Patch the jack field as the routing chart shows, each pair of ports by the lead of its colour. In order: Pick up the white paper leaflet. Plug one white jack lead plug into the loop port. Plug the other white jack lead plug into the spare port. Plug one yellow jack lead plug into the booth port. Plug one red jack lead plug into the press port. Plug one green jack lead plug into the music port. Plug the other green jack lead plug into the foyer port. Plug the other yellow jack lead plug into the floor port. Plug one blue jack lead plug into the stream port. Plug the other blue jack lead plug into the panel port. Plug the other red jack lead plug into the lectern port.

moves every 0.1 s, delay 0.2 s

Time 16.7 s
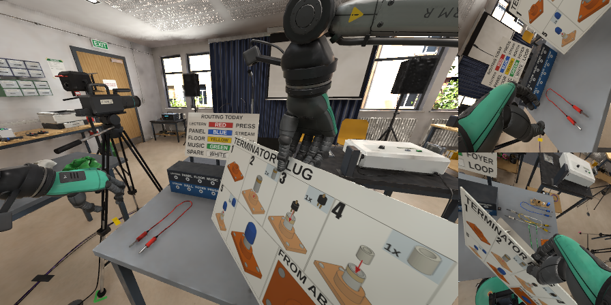C522 R528535320469594484576535555000t517541624i521553626m505551623r487547621l473548608e589498262 L416568339491592538424518438030t515476624i523431625m506431625r490460566l479461559e374545230 E514517

R511498490500520500500e501488486
R512499489499520500500e503493489
R512498490499520500500e503495492
R511499490500520500500e503496492
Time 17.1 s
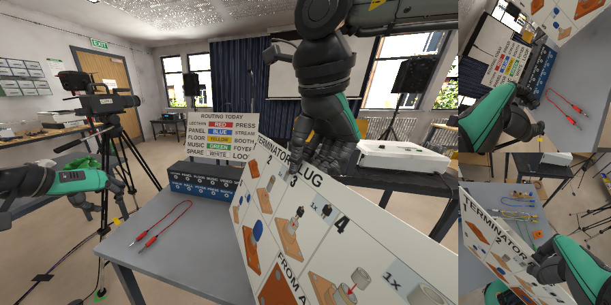C522 R532535316466594494588535532000t517540624i521553626m504551623r487547622l473548608e591494256 L416568339491592538424518438030t515476624i523431625m506431625r490460566l479461559e374545230 E514517

R511499490500520500500e503497493
R511499491500520501500e503497493
R511498491499520501500
R511499491499520500500
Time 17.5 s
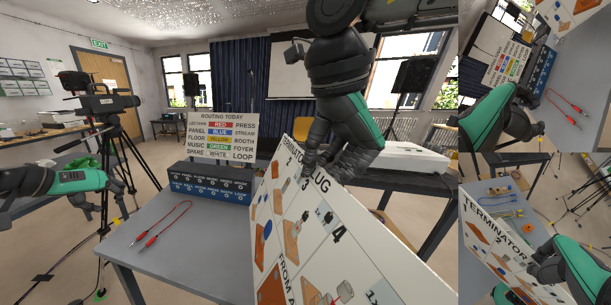C522 R537535313465594504594535506000t517540624i521553626m504551623r488547622l473548608e592493253 L416568339491592538424518438030t515476624i523431625m506431625r490460566l479461559e374545230 E514517

R511499491499521500500
R511499492500521500500
R511499493500520500500
R511499493500520500500
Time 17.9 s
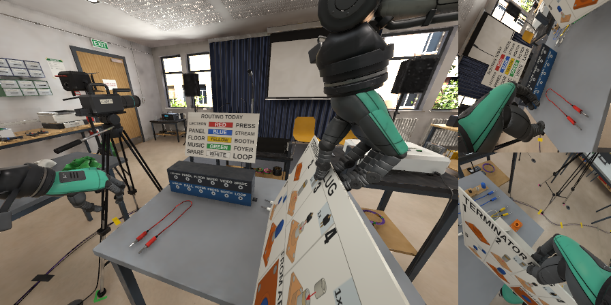C522 R541535310468594513591535478000t517540624i521553626m504550623r488547622l473548608e593492251 L416568339491592538424518438030t515476624i523431625m506431625r490460566l479461559e374545230 E514517

R511498493500520501500e502497493
R511498493500520501500t499535481e502496492
R511499494499520500500
R511499495499520500500
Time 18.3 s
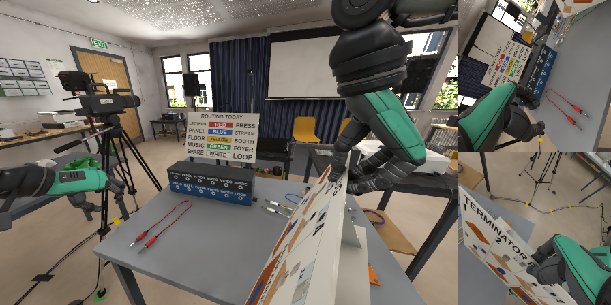C522 R546535308472593522581535453000t516540624i521553626m504550623r488547622l473548608e594491248 L416568339491592538424518438030t515476624i523431625m506431625r490460566l479461559e374545230 E514517

R511499496500520500500
R511499496500520501500
R511499496500520500500
R511499496500521500500
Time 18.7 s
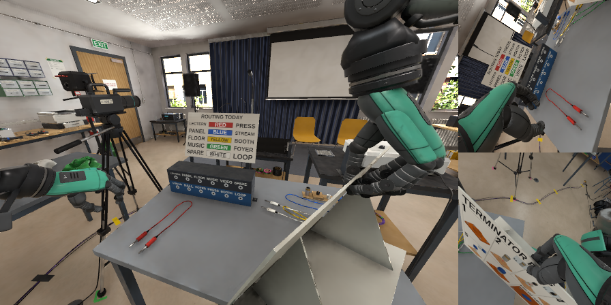C522 R551535306480594529565535432000t516540624i521553626m504551623r487547622l473548608e596491246 L416568339491592538424518438030t515476624i523431625m506431625r490460566l479461559e374545230 E514517

R511498497500521500500e501498493
R510498498500519501500e501498494
R507499499500512500500e501499496
hold
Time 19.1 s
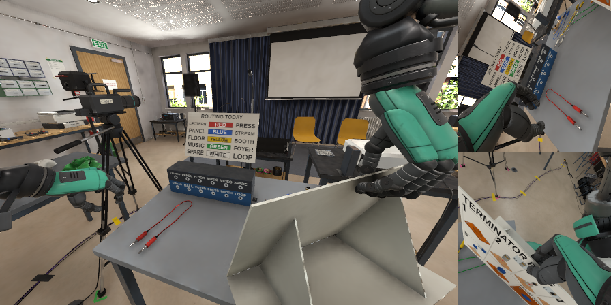C522 R555534305489594533543535417000t516540624i521553626m504551623r487547622l473548608e596490244 L416568339491592538424518438030t515476624i523431625m506431625r490460566l479461559e374545230 E514517

hold
hold
hold
R504499499500508501500
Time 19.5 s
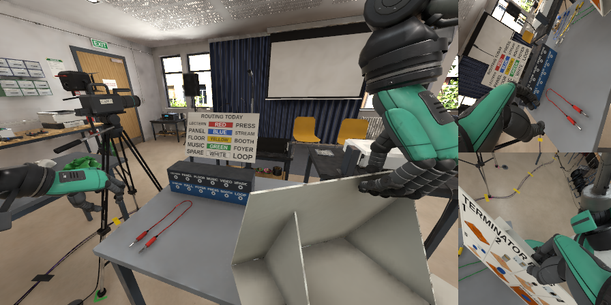C522 R556534305490594534539535415000t516540624i521553626m504551623r487547622l473548608e597490244 L416568339491592538424518438030t515476624i523431625m506431625r490460566l479461559e374545230 E514517

R508499499500516501500
R511499500500520500500
R511499500500520500500
R511498501500520500500
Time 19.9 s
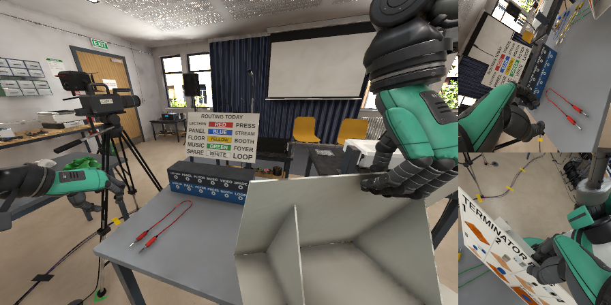C522 R559534305496594535524535409000t516540624i521553626m504551623r487547622l473548608e597491243 L416568339491592538424518438030t515476624i523431625m506431625r490460566l479461559e374545230 E514517

R511498501500521500500e501498495
R511499502501521500500t498535481e500498496
R511499502501520500500e501499497
R511499503500520500500e503503500
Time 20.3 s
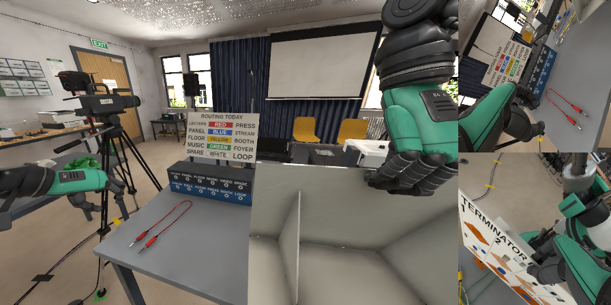C522 R564534306506594534497535406000t516540624i521553626m504550623r487547622l473548608e598490242 L416568339491592538424518438030t515476624i523431625m506431625r490460566l479461559e374545230 E514517

R511498504500520501500e506507503
R511499504500520501500e507507503
R510499505500520500500
R510499505500521500500
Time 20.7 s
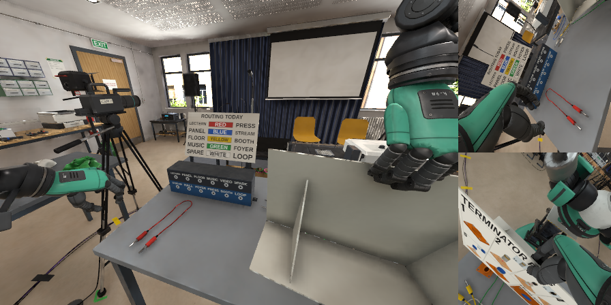C522 R569534307515594531471534411000t516540624i521553626m504551623r487547622l473548608e600492242 L416568339491592538424518438030t515476624i523431625m506431625r490460566l479461559e374545230 E514517

R510499506501521500500e503505502
R510498506501520500500e506508503
R510499506500520500500
R510499507500520500500
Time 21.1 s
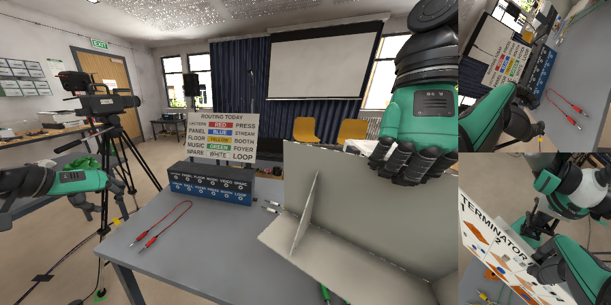C522 R573534310524594526446535423000t516540624i521553626m504551623r487547622l473548608e601494243 L416568339491592538424518438030t515476624i523431625m506431625r490460566l479461559e374545230 E514517

R510499508500520500500
R510498508501520500500
R510498508501520500500e504506503
R510499509500520500500e504507504
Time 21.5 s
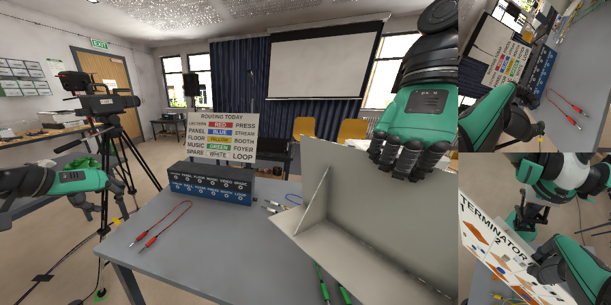C522 R578534313530594518427534441000t516540624i521553626m504551623r487547622l473548608e602495244 L416568339491592538424518438030t515476624i523431625m506431625r490460566l479461559e374545230 E514517

R511500509500520500500
R510499509500520500500
R510499509500520500500
R509498510501521500500
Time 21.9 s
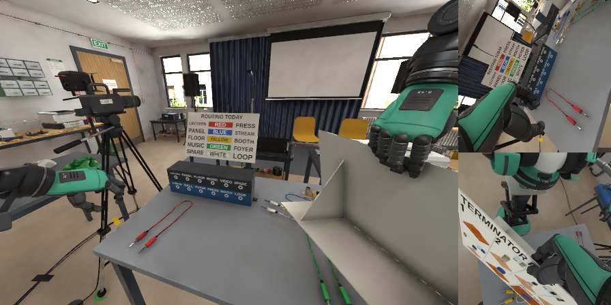C522 R582534316534594508413534464000t516540624i521553626m504551623r487547622l473548608e603497245 L416568339491592538424518438030t515476624i523431625m506431625r490460566l479461559e373545230 E514517

R510498510501521500500e502504504
R511498510500520500500e503506505
R512499511500520500500
R512499511500520499500
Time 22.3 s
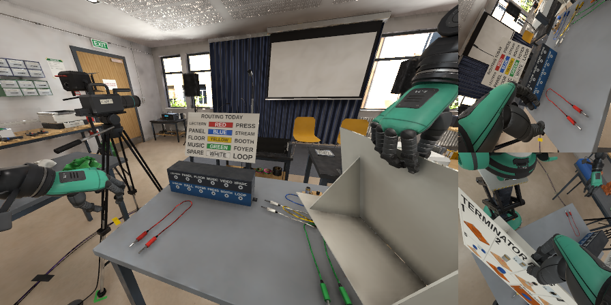C522 R586534320534594498406534491000t516540624i521553626m504551623r487547622l473548608e603499247 L416568339491592538424518438030t515476624i523431625m506431625r490460566l479461559e374545230 E514517

R511499511500520499500
R511499511501520500500
R512499511501520500500e502506505
R514498511501520501500
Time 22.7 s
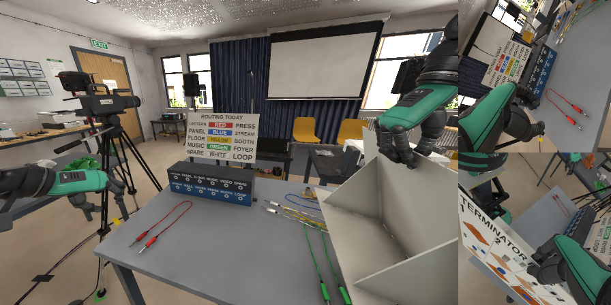C522 R591534324533594489408534518000t516540624i521553626m504551623r487547622l473548608e603500248 L416568339491592538424518438030t515476624i523431625m506431625r490460566l479461559e374545230 E514517

R515499512501520502500
R515498512501520502500
R514498512502520503500
R515498512503519504500e505508503
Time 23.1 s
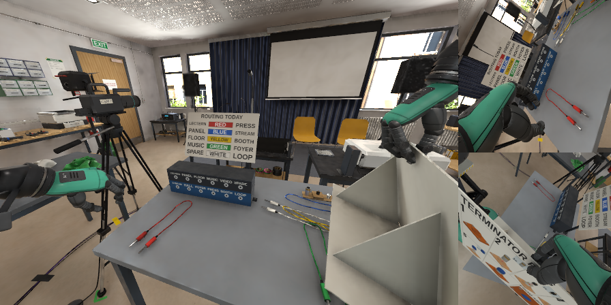C522 R597534329526595481416532543000t516540624i521553626m504551623r487547622l473548608e603502250 L416568339491592538424518438030t515476624i523431625m506431625r490460566l479461559e373545230 E514517

R516499512504519505500
R518499513505519506500
R518498513506518506500
R517498512507516506500
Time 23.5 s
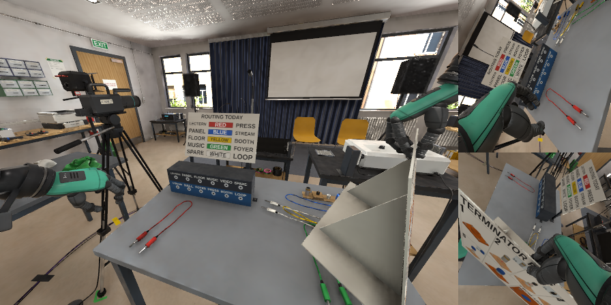C522 R603534334514597480429524566000t516540624i521553626m504551623r487547622l473548608e605505251 L416568339491592538424518438030t515476624i523431625m506431625r490460566l479461559e373545230 E514517

R515498511507514505500
R513498510507512505500t497535482r501495498
R512498509506510504500
R510498507505507503500
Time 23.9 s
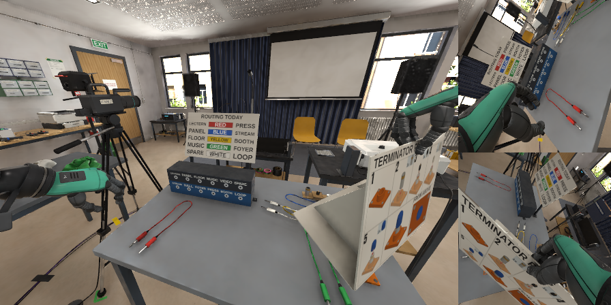C522 R609534339503599487443512581000t516540624i521553626m504551623r487548622l473548608e608507249 L416568339491592538424518438030t515476624i523431625m506431625r490460566l479461559e374545230 E514517

R508499505504505502500
R505499503
hold
R499498500501500500500
